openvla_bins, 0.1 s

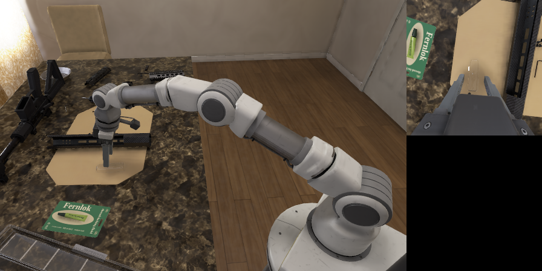R -324 74 870, -23 75 62, -8 -65 76, 48. Camera 1594, 0 -76 -65

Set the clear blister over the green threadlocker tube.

128 133 131 128 127 127 143
